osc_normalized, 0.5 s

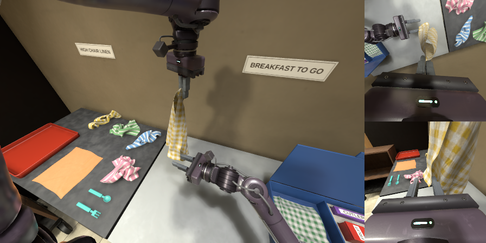R 424 97 224, 31 93 -21, 95 -32 0, 34. L 510 89 493, 1 0 -100, 55 84 1, 2. Base. Head 12 40. Camera 138 17 689, 75 16 -64, 21 -98 0

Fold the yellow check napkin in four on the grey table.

[0.006, 0.020, -0.014, 0.003, -0.012, 0.015, 0.39, 0.000, 0.000, 0.000, 0.000, 0.000, 0.000, 0.99, 0.000, 0.000, 0.000, 0.000, 0.000]
